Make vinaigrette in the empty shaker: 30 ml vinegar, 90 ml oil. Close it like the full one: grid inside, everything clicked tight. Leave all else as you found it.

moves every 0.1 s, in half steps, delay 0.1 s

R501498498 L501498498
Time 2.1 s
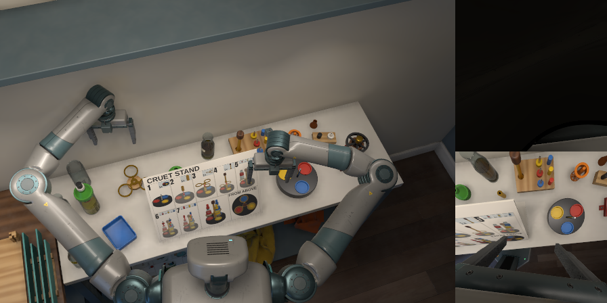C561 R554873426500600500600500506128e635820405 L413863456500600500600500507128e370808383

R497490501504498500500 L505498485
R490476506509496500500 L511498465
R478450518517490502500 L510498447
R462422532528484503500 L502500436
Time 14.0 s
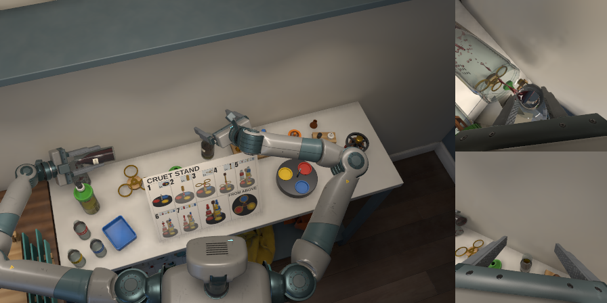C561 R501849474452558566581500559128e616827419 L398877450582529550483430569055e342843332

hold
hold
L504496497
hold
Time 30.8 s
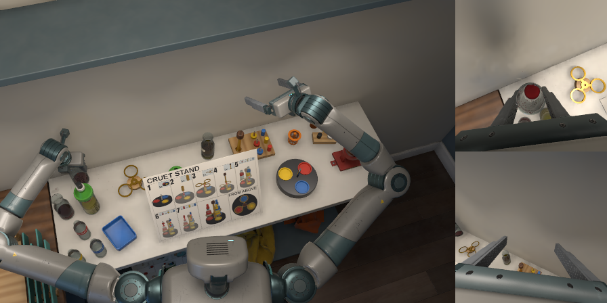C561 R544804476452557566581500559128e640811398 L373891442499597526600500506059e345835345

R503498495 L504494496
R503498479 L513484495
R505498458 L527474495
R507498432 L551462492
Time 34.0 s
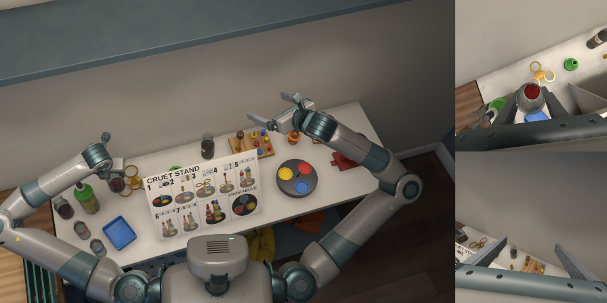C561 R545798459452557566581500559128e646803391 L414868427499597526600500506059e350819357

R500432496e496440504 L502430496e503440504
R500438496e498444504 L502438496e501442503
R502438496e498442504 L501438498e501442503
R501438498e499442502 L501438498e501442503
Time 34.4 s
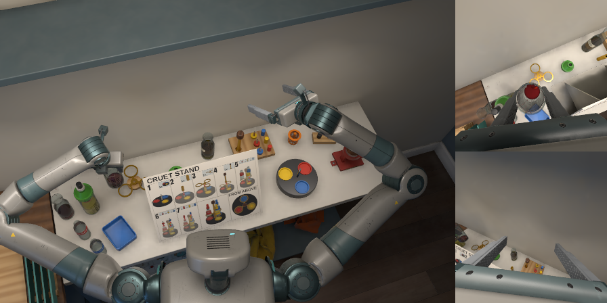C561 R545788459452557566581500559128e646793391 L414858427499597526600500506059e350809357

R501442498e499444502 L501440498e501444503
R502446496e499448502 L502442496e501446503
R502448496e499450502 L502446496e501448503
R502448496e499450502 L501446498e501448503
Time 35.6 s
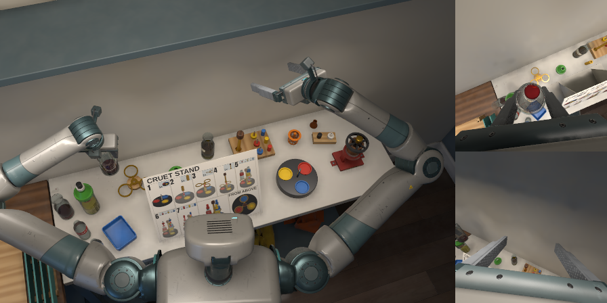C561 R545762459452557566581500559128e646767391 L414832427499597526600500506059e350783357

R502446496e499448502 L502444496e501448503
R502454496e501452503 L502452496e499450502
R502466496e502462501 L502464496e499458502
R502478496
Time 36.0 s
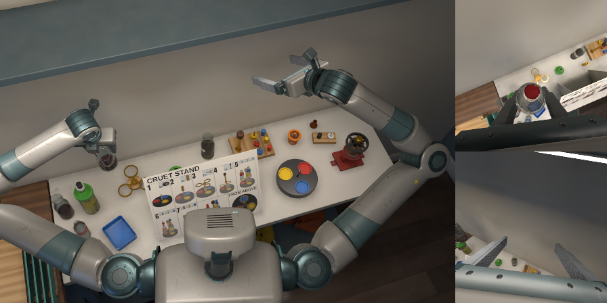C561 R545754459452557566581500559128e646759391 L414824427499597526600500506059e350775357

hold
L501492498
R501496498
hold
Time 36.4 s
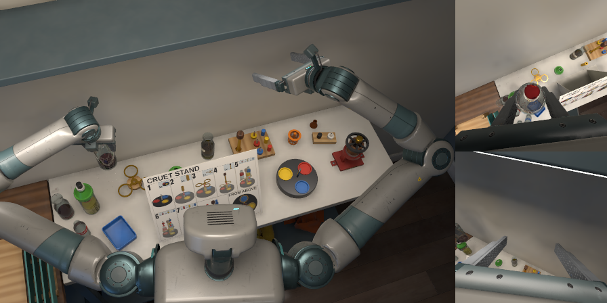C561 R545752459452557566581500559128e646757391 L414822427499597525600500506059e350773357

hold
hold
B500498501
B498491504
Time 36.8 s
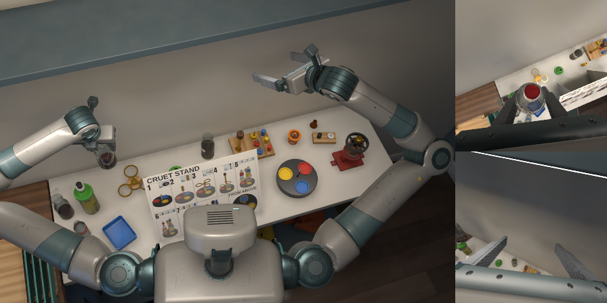C561 R545752459452557566581500559128e646757391 L414822427499597526600500506059e350773357

L502496496 B496480510
B495468515
B494459519
B492451523
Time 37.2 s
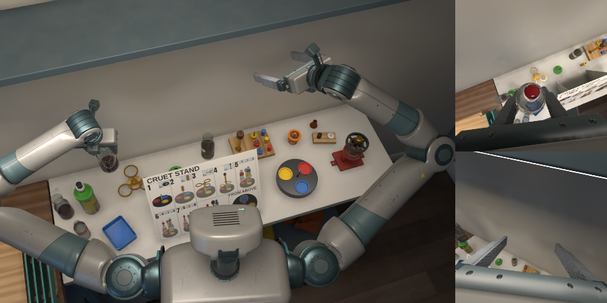C561 R548752459450558565579500561128e656758395 L419823422498597525600499509059e361773350

B491444526
B491439529
B491437530
B491436531
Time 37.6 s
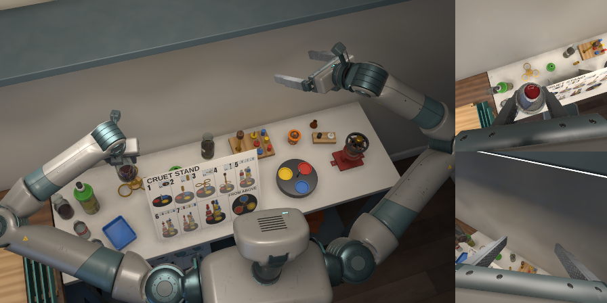C561 R562752460444557560574500568128e673757406 L436822412495597525598500517059e384773334

B491437530
B492441528
B492446525
B493453522
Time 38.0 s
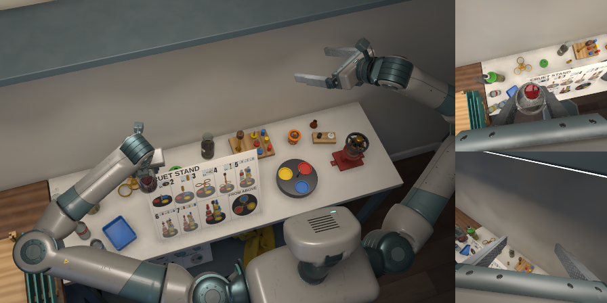C561 R576752463439557555567500574128e690757418 L454822404493597525597500526059e408773322

B494461519
B496472514
B497483509
B498493503
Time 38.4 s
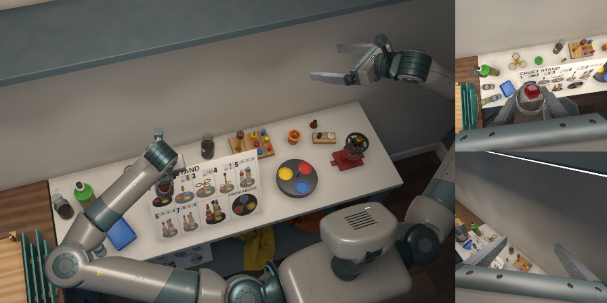C561 R583752465436557552563501577128e697757425 L465822400492597524595500531059e419773317

hold
hold
hold
hold
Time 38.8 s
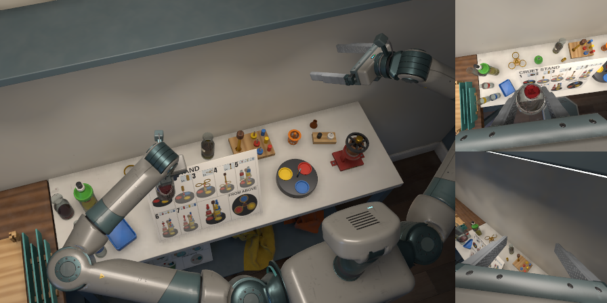C561 R582752464436557552563500578128e698757425 L464822399492597524595500531059e421773316

hold
hold
hold
hold
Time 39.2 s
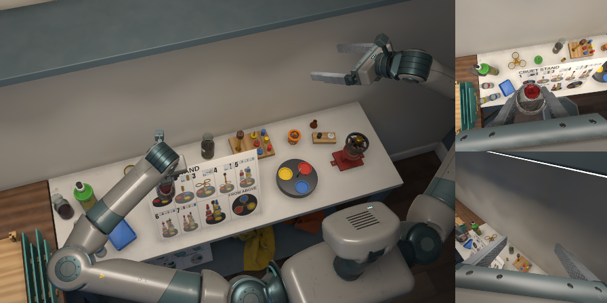C561 R583752465436557552563500578128e698757425 L465822400492597524595500531059e421773316

hold
L529504510
L560512523
L596524536
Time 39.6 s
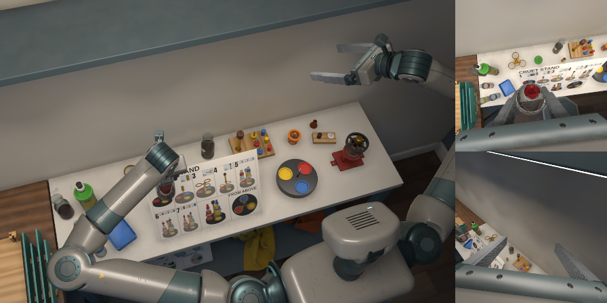C561 R583752464436557552563500578128e698757425 L465822400492597524595500532059e421773317

L617530544
L630536544e539486629
L634540539e548488633
L635542533e556492635
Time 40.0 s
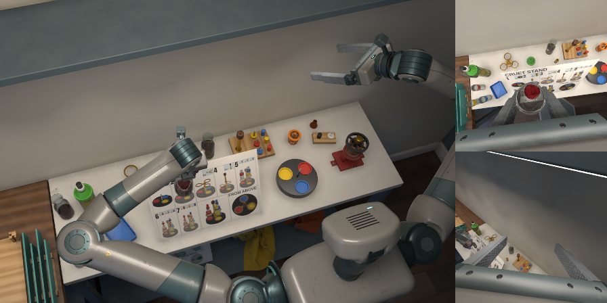C561 R583752465436557552563500578128e698757425 L484828408491597524595501532059e427771339

L636544527e562500633
L636548522e571506633
L636550518e579510630
L635554511
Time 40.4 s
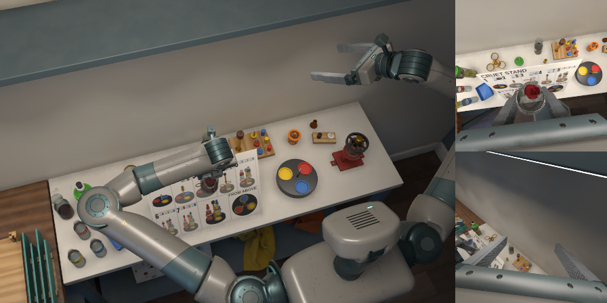C561 R583752464436557552563500578128e698757425 L506836413491597524595501532059e438771360

L635556506
L632560503
L631562500
L629566497
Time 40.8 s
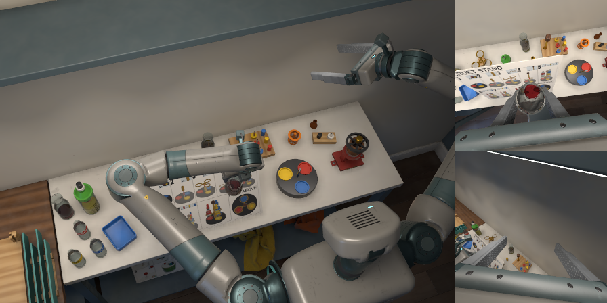C561 R583752465436557552563500578128e698757425 L527845415491597524595501532059e453775380

L627570496e611546595
L624576497e611552586
L620580501
L612588504
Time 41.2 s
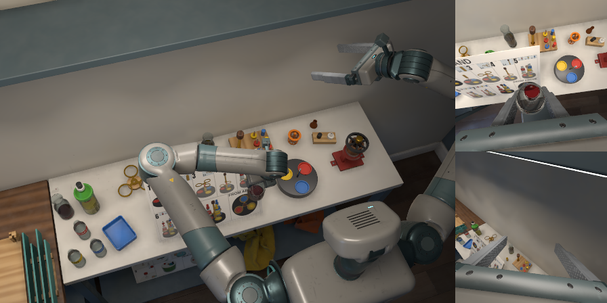C561 R583752465436557552563500578128e699757425 L545855415491597524595501532059e467780391

L602596510
L589604519
L573610525
L552606526e555574516
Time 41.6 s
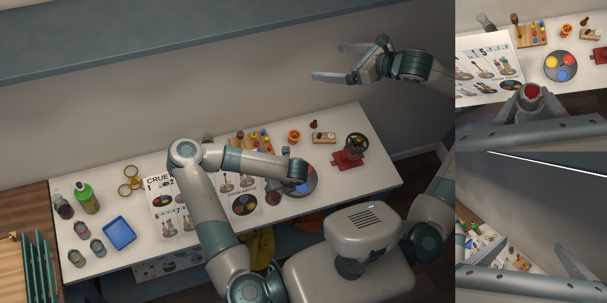C561 R584752465436557552563500578128e698757425 L564873417491597524595501532059e487796402

L531594522
L514562516
hold
L499510502
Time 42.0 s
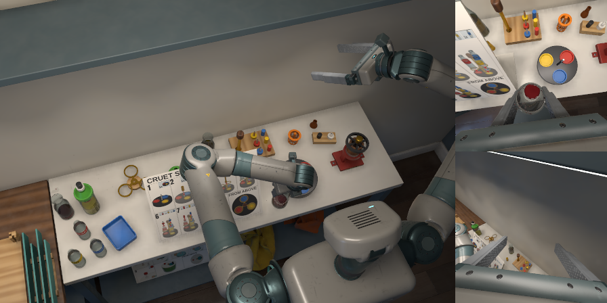C561 R584752465436557552563500578128e698757425 L569887421492597524595500531059e492803403

hold
hold
hold
hold
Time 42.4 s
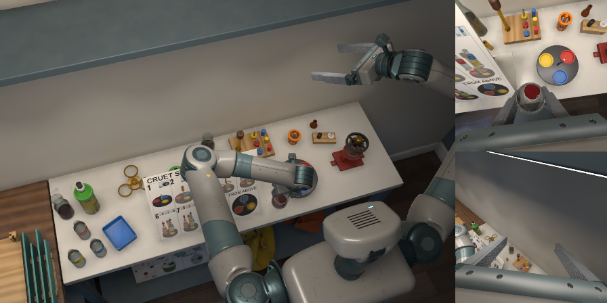C561 R583752465436557552563500578128e698757425 L569888421492597524595500531059e492804403

hold
L497496496
L496496496
hold
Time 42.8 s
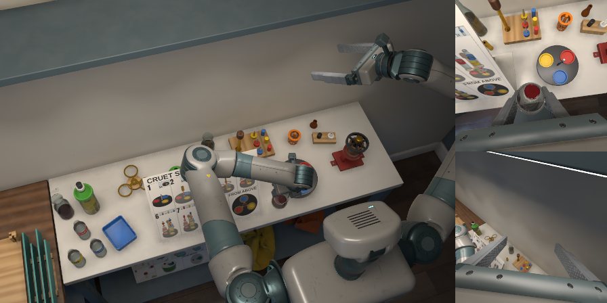C561 R583752465436557552563500578128e698757425 L569888421492597524595500531059e492804403

hold
hold
hold
L499518497
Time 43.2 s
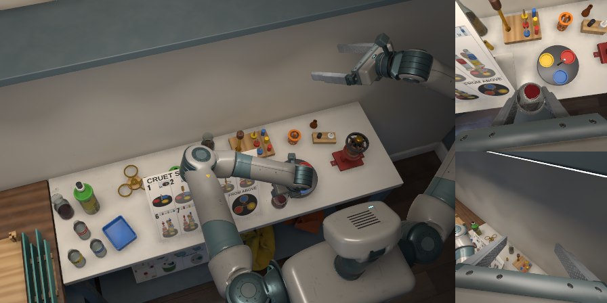C561 R583752465436557552563500578128e698757425 L569888421492597524595500531059e492804403

L499536497
L500548496
L499546497
L499538497
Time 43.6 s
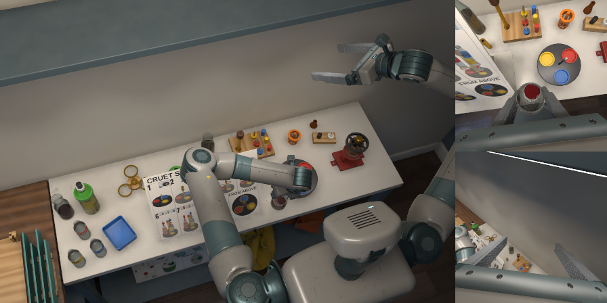C561 R583752465436557552563500578128e698757425 L569893421492597524595500531059e492807402

L497528496
L498516495
hold
hold
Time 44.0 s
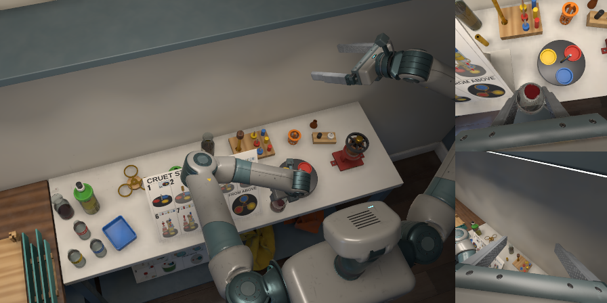C561 R583752465436557552563500578128e698757425 L569898421492597524595500531059e492811402

L499498497
hold
hold
R509526500 L498500499500500500524
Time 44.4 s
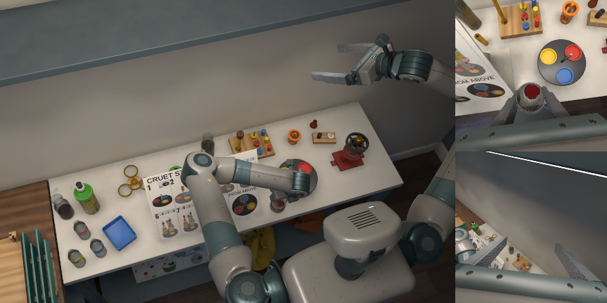C561 R583752465436557552563500578128e698757425 L569899421492597524595500531059e492812402

R522556504 L499496497
R537588511 L501478494e500480504
R547608514 L504458488
R553620515 L503446486
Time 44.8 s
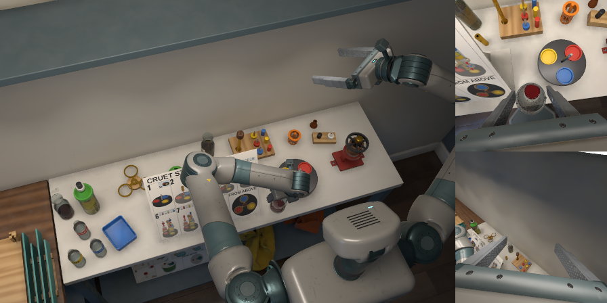C561 R587761466436557552563500578128e705765423 L569897421492597524595500531083e493809402

R554626513 L500444487
R552628512500502500500e563568453 L492442494
R551628514 L488440501
R552626512 L479432512
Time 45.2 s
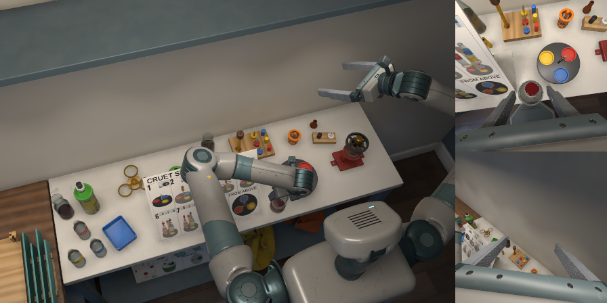C561 R595779469436557552563500577128e713774418 L569890420492597524595500531083e492805403

R554628509501502498500 L470422521
R553628506 L458410535e458430490
R552628503 L446400547500498500518e450422484
R552628499500502500500 L435394559500494500500
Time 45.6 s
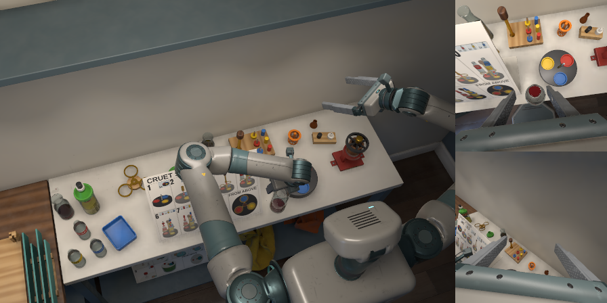C561 R604802472437557553564500577128e725785406 L564876424492597524595500531088e485794401

R553630497 L427394567500488500500
R551630496498502499500 L422398573500484500500
R551630496 L417404577500480500500
R550630493 L410412583500474500500
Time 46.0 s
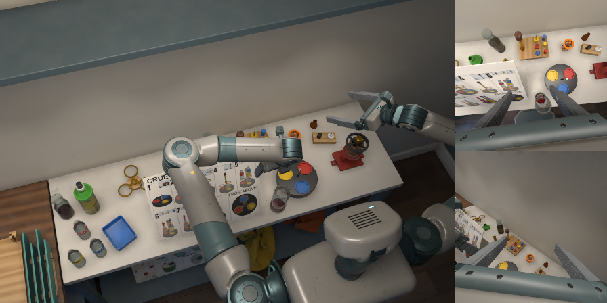C561 R612820472437557553565500576128e730789399 L554862433491597524593500536101e479785398

R550628493500502500500 L404426586500470500500e469454478
R546616493 L397448587502462501500
R538598492 L391474589502458501500
R525564494 L390508586502454501500
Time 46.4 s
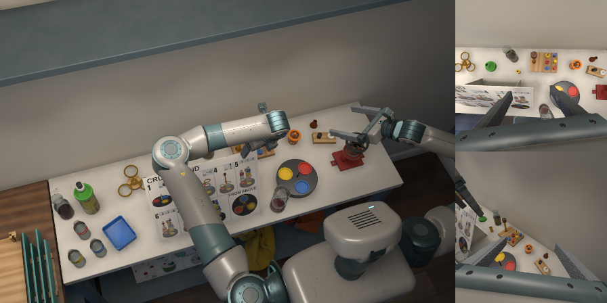C561 R620841472438557553565500576128e734793392 L540850447487597521587500550101e472778394

L391540580502454501500
L396568571502458501500
L399588564502462501500
L407600557502466501500e504558506
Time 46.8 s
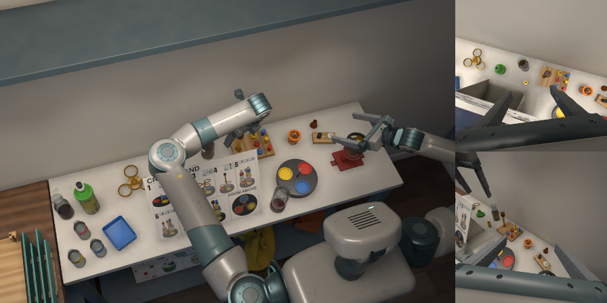C561 R623850471438557554566500576128e735794390 L521855462482597517570500572101e470784394

R500498496 L414608551502470501500
L424612545502474501500
L431614540502478501500
R497498496 L445606531
